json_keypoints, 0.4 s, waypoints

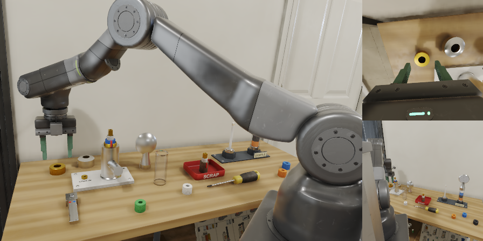R 796 27 63, 0 0 -100, -55 -83 0, 60. Base. Camera 91 495 415, 48 -84 -26, -85 -51 8
{"arm": {"points": [796.0, 27.1, 183.4, 818.2, 60.2, 63.4, 773.8, -6.3, 63.5]}, "base": [0.0, 0.0, 0.000]}

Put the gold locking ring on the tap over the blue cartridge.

{"arm": {"points": [799.0, 27.0, 135.8, 821.1, 60.4, 15.8, 776.8, -6.1, 15.7]}, "base": [-0.2, 0.1, 0.000]}
